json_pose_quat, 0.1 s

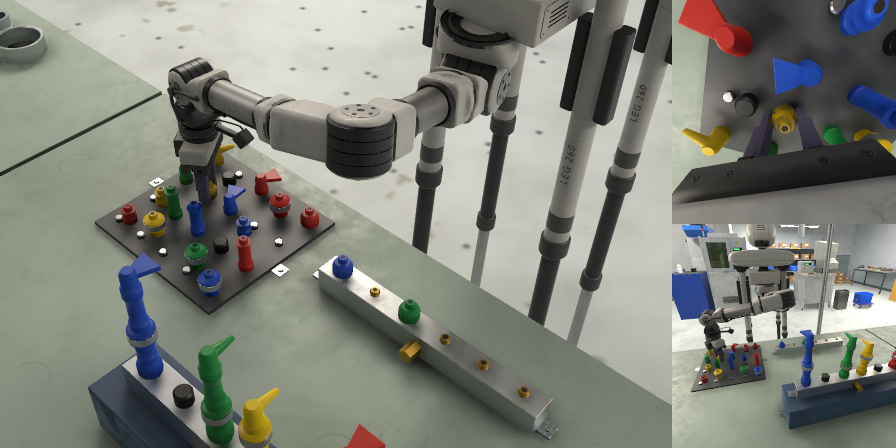R 597 -302 16, 1 1 -100, 81 58 1, 33. Base. Camera 1262 645 966, -54 -51 -67, -69 73 0
{"arm": {"position": [0.597, -0.302, 0.016], "rotation": [0.001, 0.458, 0.889, 0.006], "gripper": 0.033}, "base": [0.000, 0.000, 0.000]}

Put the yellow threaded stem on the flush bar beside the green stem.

{"arm": {"position": [0.598, -0.302, 0.017], "gripper": 0.000}}
